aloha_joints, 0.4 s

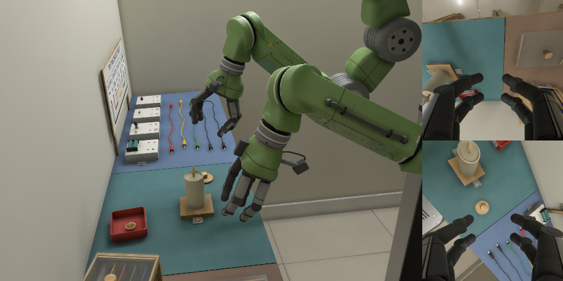R joints 6 -27 49 109 125 141 151, 448 -234 163, 37 -4 -93, 79 -51 34, 59, tips 18 -38 146, 18 37 146, -18 38 146, -18 -38 146. L joints -21 -45 69 91 138 111 67, 442 85 130, 42 -5 -91, 12 99 0, 30, tips 18 23 146, 18 -23 147, -18 -22 147, -18 23 147. Torso joints 728. Base. Camera 540 681 569, -9 -89 -44, -99 12 -5
[-0.373, -0.785, 1.209, 1.597, 2.401, 1.944, 1.169, 0.23, 0.018, 0.023, 0.146, 0.018, -0.023, 0.147, -0.018, -0.022, 0.147, -0.018, 0.023, 0.147, 0.097, -0.466, 0.856, 1.900, 2.188, 2.455, 2.635, 0.47, 0.018, -0.038, 0.146, 0.018, 0.037, 0.146, -0.018, 0.038, 0.146, -0.018, -0.038, 0.146, 0.728, 0.000, 0.000, 0.000]

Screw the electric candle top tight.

done
